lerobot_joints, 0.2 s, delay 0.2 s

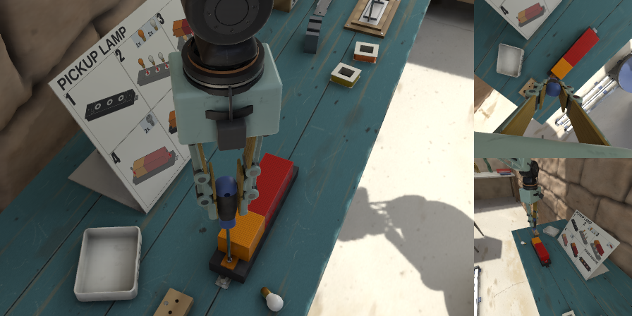R joints -39 61 57 0 62 94, 828 642 205, 0 0 -100, -82 -57 0, 30. Torso joints 243. Camera 623 1045 801, 28 -60 -75, -90 -43 0
{"j1.pos": -38.8, "j2.pos": 61.0, "j3.pos": 57.4, "j4.pos": 0.1, "j5.pos": 61.8, "j6.pos": 94.0, "grip.pos": 17, "t1.pos": 242.8}

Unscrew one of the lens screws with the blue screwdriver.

{"j1.pos": -38.9, "j2.pos": 61.1, "j3.pos": 57.3, "j4.pos": 0.0, "j5.pos": 61.8, "j6.pos": 56.1, "grip.pos": 0, "t1.pos": 242.7}
